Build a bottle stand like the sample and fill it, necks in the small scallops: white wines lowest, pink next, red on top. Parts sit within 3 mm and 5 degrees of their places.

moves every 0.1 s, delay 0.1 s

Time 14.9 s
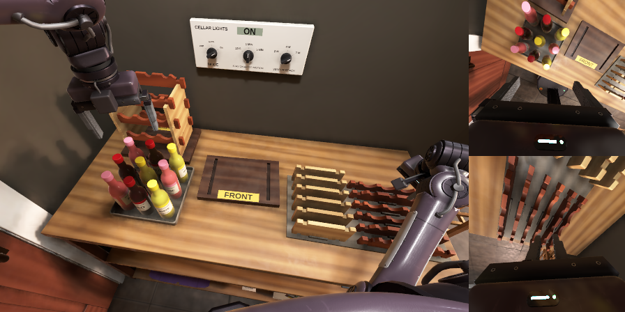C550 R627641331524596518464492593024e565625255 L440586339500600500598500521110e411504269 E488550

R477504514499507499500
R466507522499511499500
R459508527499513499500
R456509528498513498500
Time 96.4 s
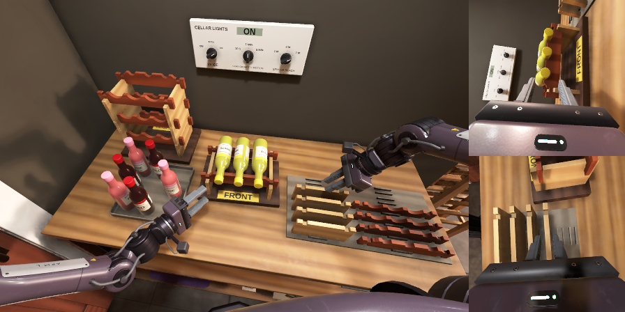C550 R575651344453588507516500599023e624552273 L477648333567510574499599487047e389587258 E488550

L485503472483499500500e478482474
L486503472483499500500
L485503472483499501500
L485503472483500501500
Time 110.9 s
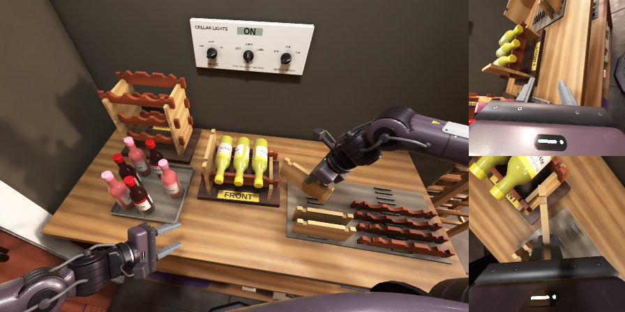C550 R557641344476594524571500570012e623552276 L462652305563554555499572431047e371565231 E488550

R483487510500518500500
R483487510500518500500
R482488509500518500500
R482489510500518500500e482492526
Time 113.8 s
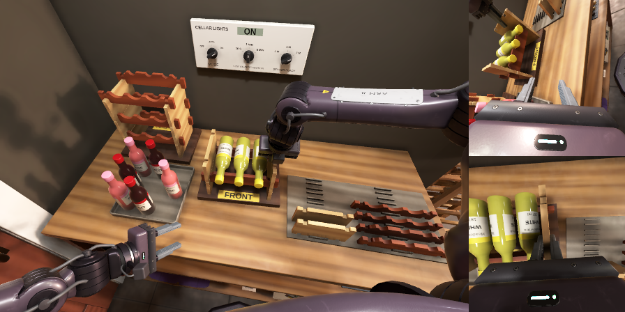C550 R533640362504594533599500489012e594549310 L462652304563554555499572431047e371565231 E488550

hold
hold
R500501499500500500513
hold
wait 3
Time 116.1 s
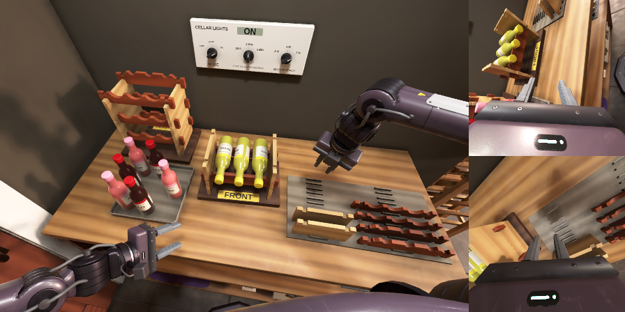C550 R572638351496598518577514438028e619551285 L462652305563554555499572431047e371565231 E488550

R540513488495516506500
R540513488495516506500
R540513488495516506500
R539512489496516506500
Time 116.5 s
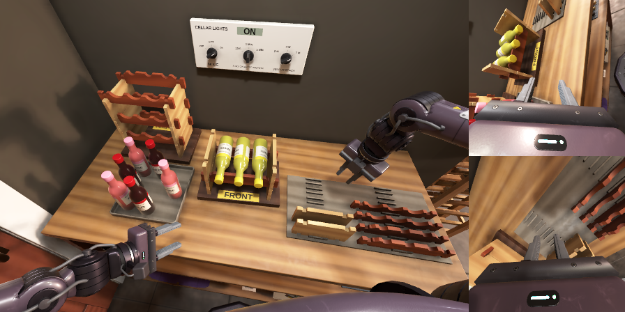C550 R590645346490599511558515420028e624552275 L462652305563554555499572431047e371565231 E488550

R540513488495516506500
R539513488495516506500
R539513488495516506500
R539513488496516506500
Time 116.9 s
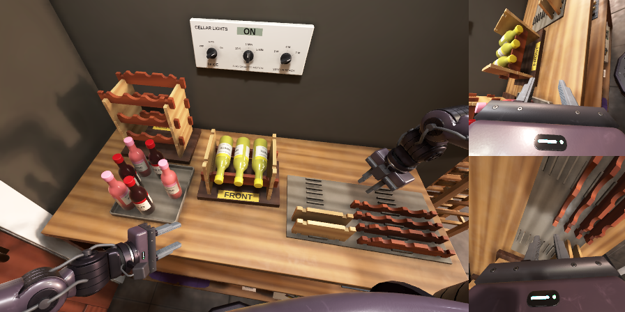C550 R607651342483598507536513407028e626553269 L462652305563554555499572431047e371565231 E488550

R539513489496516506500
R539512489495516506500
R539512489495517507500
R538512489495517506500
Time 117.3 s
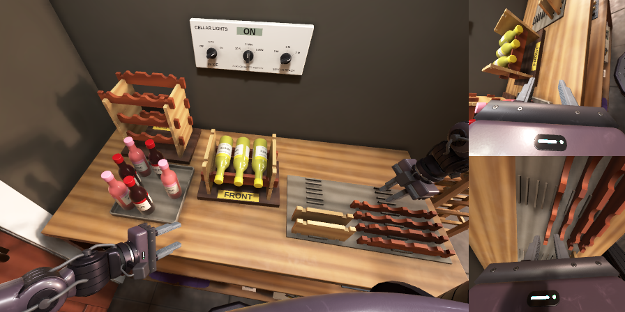C550 R625657337475597505510508401028e626554269 L462652305563554555499572431047e371565231 E488550

R538512488495516506500
R533510491497514505500e493506518
R526508493498510503500e493505516
R516503496498506502500
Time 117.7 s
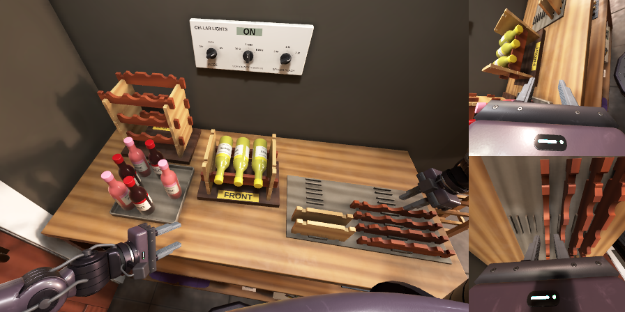C550 R641663333467594506487502401028e623557275 L462652305563554555499572431047e371565231 E488550

R506500497
hold
hold
R499499499
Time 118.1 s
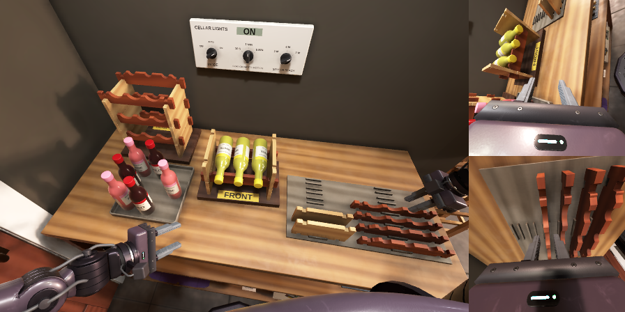C550 R644663332466594505484500401028e622558278 L462652305563554555499572431047e371565231 E488550

hold
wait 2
R499511499
R498523499
R498526499
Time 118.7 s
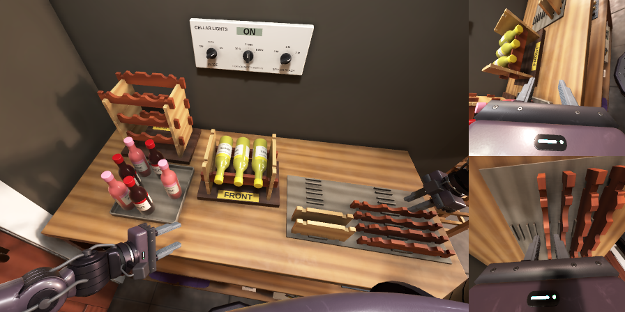C550 R644665333466594505484500401028e621559279 L462652305563554555499572431047e371565231 E488550

R499522499
R499512498
R499503498501501500500
hold
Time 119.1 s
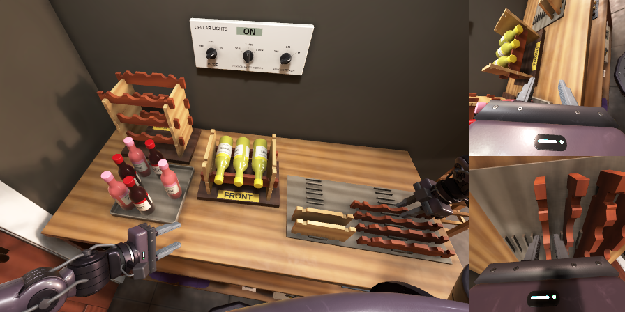C550 R643675332466594505484499401028e619564281 L462652305563554555499572431047e371565231 E488550

R500498499500500500473
hold
R499499499
hold
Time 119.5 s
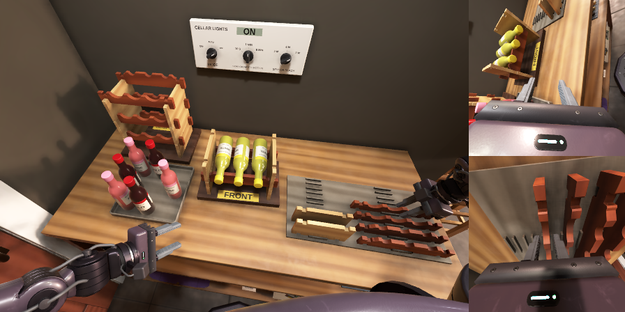C550 R644675333466594506483500401028e619565282 L462652305563554555499572431047e371565231 E488550

hold
hold
hold
hold
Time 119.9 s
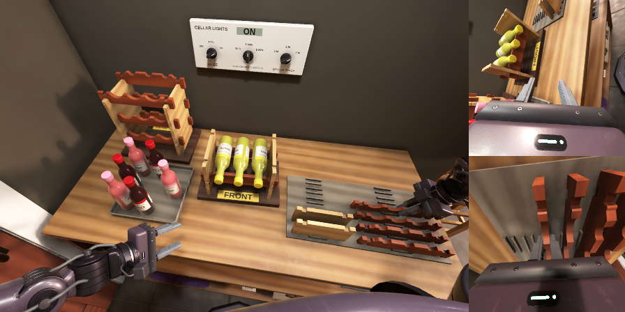C550 R643675332466594506483500401012e619564281 L462652305563554555499572431047e371565231 E488550

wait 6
R499489499
R497478499
R492470501
R484467504
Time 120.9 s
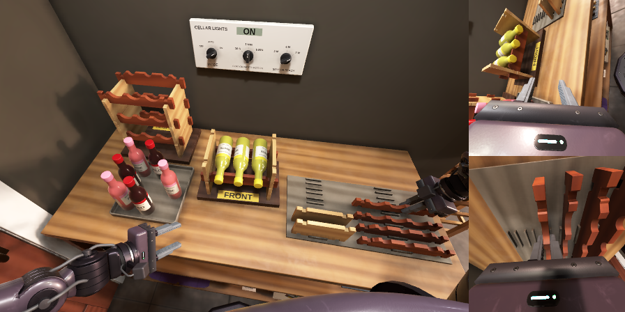C550 R643669332466594506483500401012e620561280 L462652305563554555499572431047e371565231 E488550

R473466509
R464467512500499500500
R459469514
R458471515
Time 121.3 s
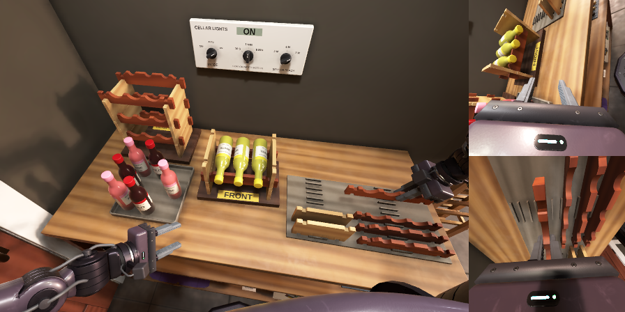C550 R632656337467594506484500401012e624555273 L462652305563554555499572431047e371565231 E488550

R457472516
R456473516
R456474516500499501500
R456475515
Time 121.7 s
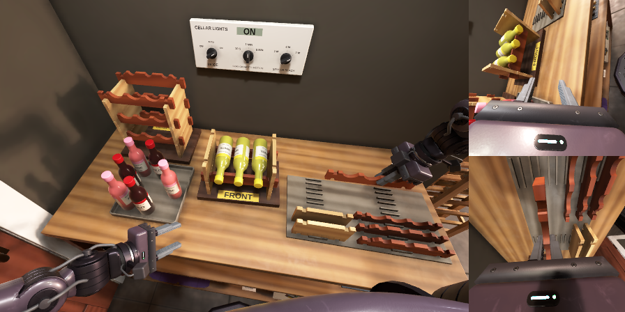C550 R612643345467594506484500401012e625553271 L462652305563554555499572431047e371565231 E488550

R455475516
R455476515500499500500
R454477516
R454478516e490493522
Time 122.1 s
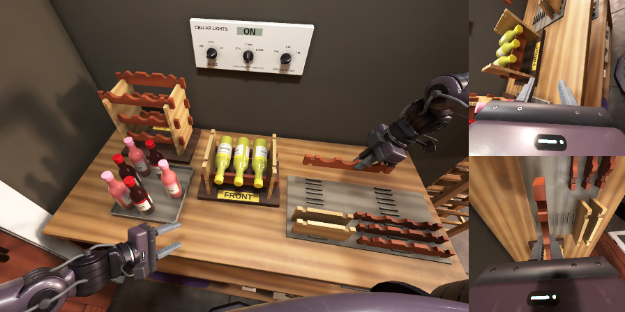C550 R592633352466594505485500401012e623552275 L462652305563554555499572431047e371565231 E488550

R454480517e487491524
R454482517500499501500
R453486517
R451490517
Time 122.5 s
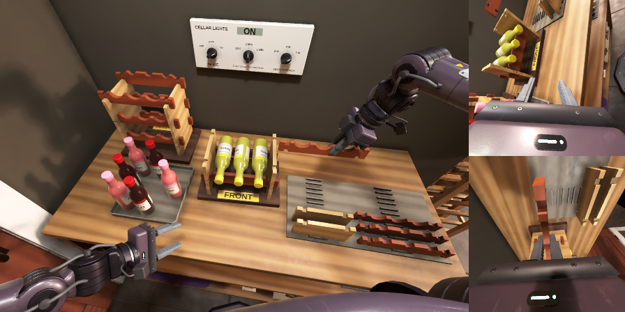C550 R575625359466594505486500401012e618549285 L462652305563554555499572431047e371565231 E488550

R451494517501499500500
R451496517
R451499517
R451500518e467497529
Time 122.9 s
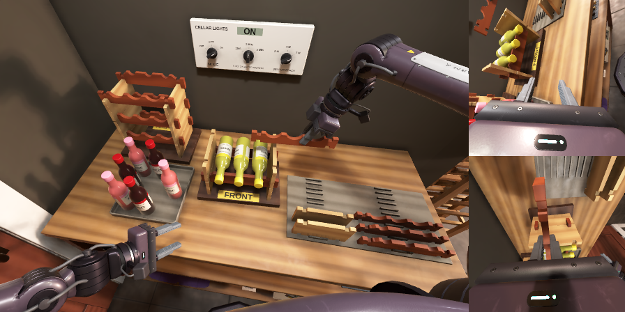C550 R551623368466594504487500401012e609548297 L462652304563554555499572431047e371565231 E488550

R451502518500499500500e462497530
R451501518e460499528
R452504517
R455505516
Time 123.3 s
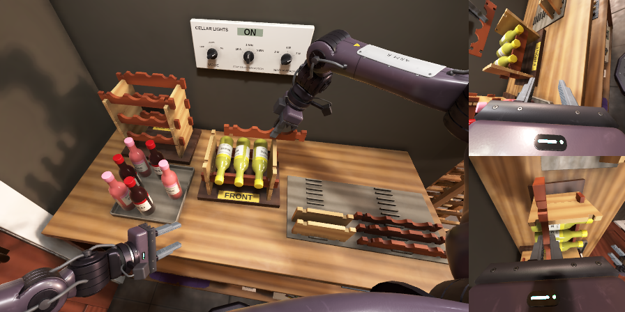C550 R529624377466594504488500401012e594547309 L462652304563554555499572431047e371565231 E488550

R464503512
R476504507
R489502503
hold
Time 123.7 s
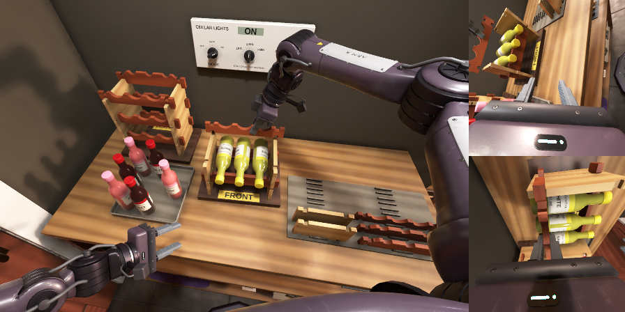C550 R515626382466594504488500401012e580548316 L462652304563554555499572431047e372565231 E488550

hold
hold
R501499499500499500500
hold
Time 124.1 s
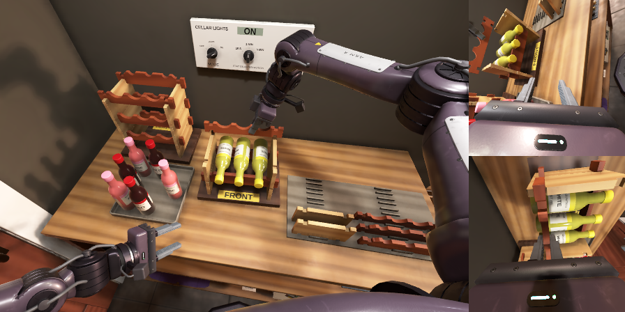C550 R515626382466594504488500401012e578548317 L462652304563554555499572431047e371565231 E488550

hold
hold
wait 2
R502500498
hold
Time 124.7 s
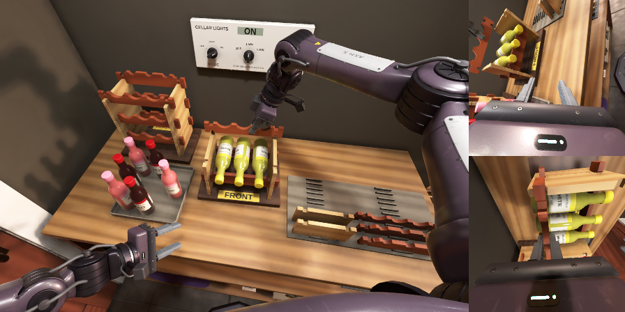C550 R515626382466594504489500401012e578548317 L462652304563554555499572431047e371565231 E488550

R502500498
hold
hold
hold
R500503499
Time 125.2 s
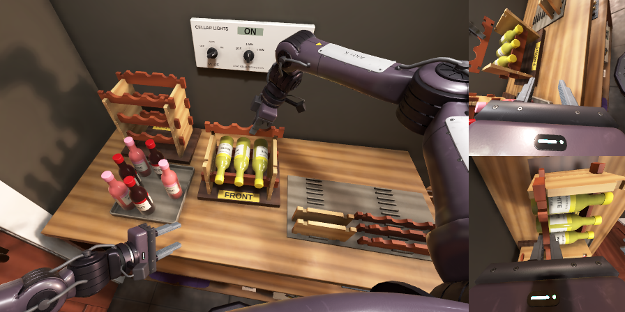C550 R515626382466594504489500401012e579548316 L462652304563554555499572431047e371565231 E488550

R500507499
R501509499
R501508499
R500507498
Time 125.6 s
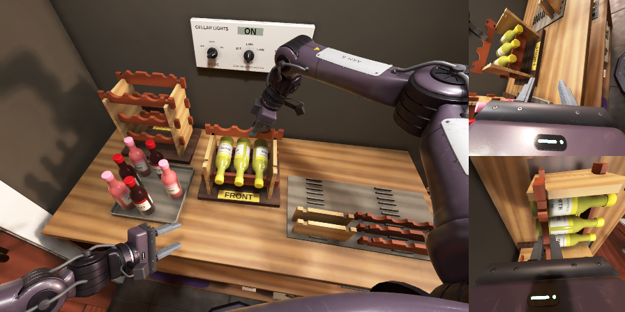C550 R515630382466594504489500401012e578550317 L462652304563554555499572431047e372565231 E488550

R500506498
R501506499
R501507499
hold
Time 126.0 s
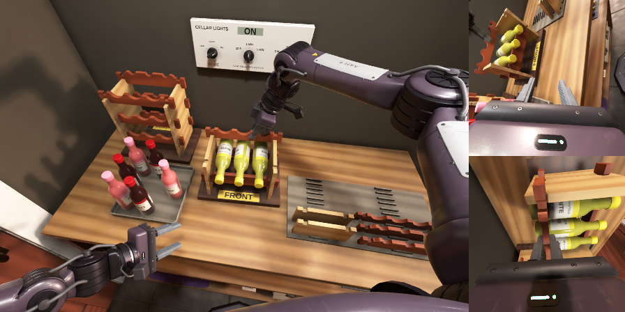C550 R515632382466594504489500401012e578551317 L462652304563554555499572431047e371565231 E488550

R501501499
hold
hold
R501500499500500500515
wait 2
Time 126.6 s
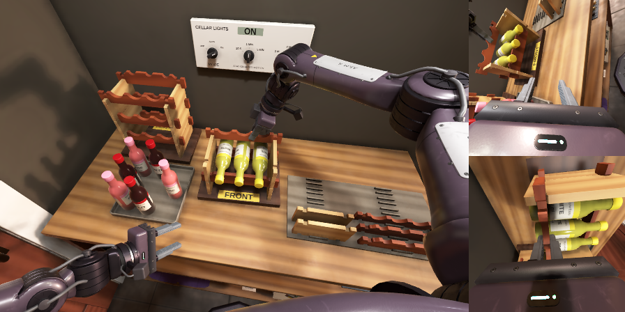C550 R515634382466594504489500401012e578552317 L462652304563554555499572431047e372565231 E488550

hold
hold
hold
R500492498
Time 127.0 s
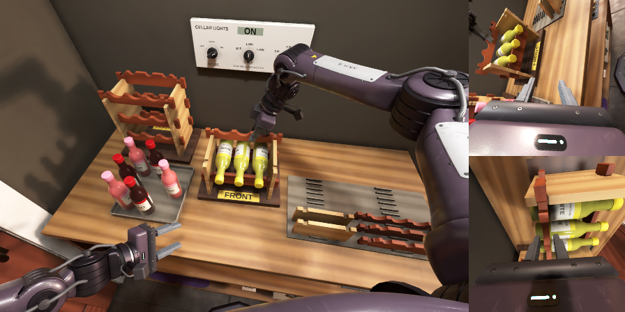C550 R515634382466594504489500401027e578552317 L462652304563554555499572431047e371565231 E488550

R500481498
R503475497
R507477494
R517484488
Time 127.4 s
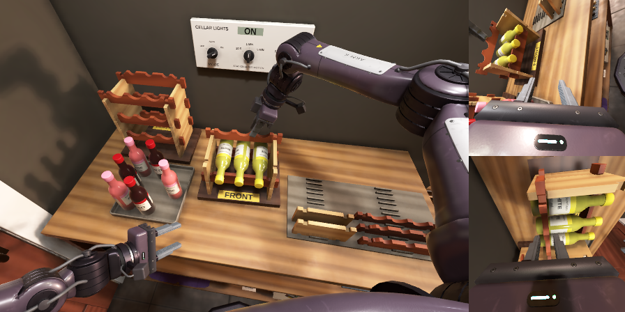C550 R516626381466594504489500401027e579549316 L462652304563554555499572431047e372565231 E488550

R531491481
R541497474500501501500e541498479
R545502472
R547507471
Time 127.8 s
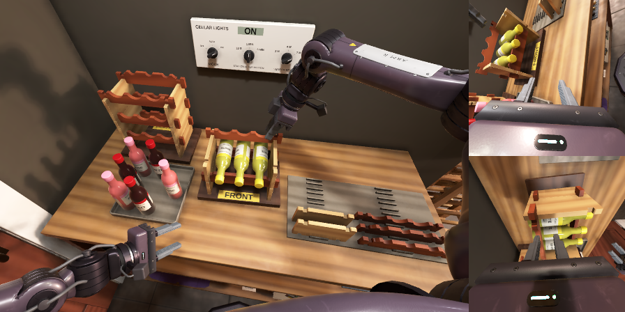C550 R530623373465594505488500401027e593547310 L462652304563554555499572431047e371565230 E488550

R545511472500500500500
R545514474
R544514474500501500500
R545515473
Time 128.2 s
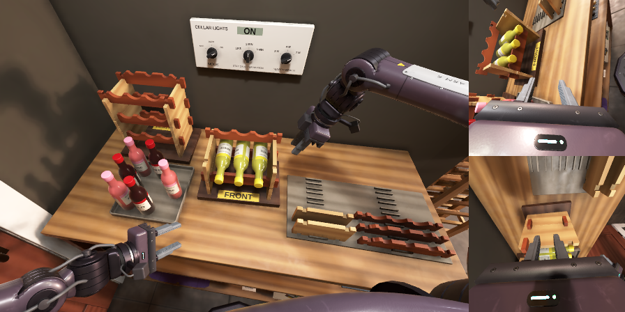C550 R550628362465594505487501401027e610550296 L462652304563554555499572431047e371565231 E488550

R545515474
R545516474499500499500
R544516474499501499500
R543515475
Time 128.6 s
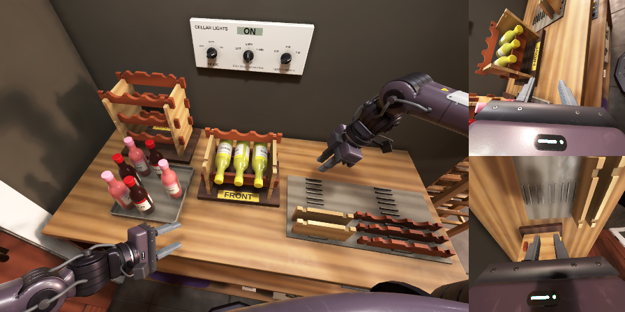C550 R570636350466594505486500401027e620552282 L462652305563554555499572431047e371565231 E488550

R544516475
R545516474
R545516474500501500500
R544516475
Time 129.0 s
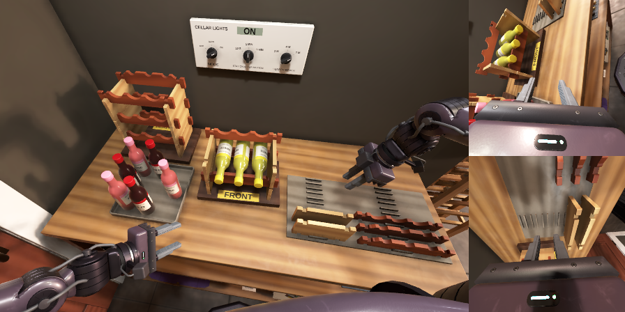C550 R590643339466594505486500401027e626553268 L462652305563554555499572431047e371565231 E488550

R544516475
R544516474
R544516474500501499500
R543516474
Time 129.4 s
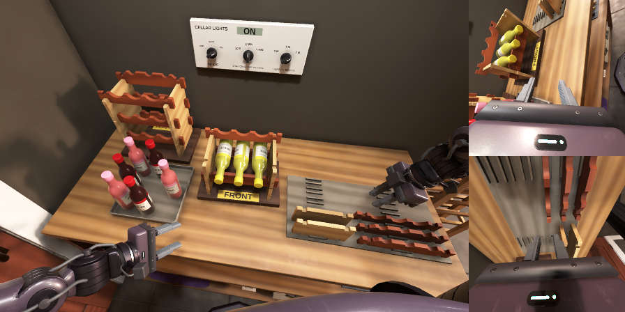C550 R607650330466594505485500401027e628552259 L462652305563554555499572431047e371565231 E488550

R543516475e500502492
R544515475500501500500e501503496
R543515475
R538513478
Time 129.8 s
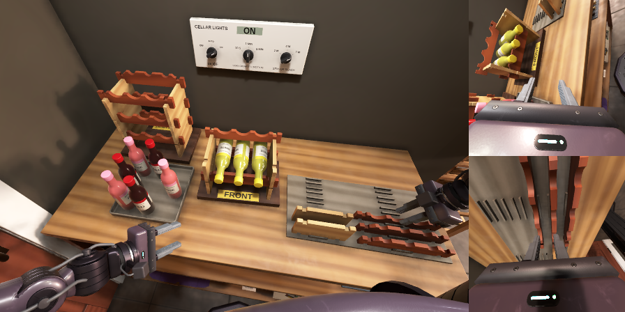C550 R629658318466594506483500401027e629552254 L462651305563554555499572431047e371565231 E488550

R529511482
R517505489
R506501495
hold
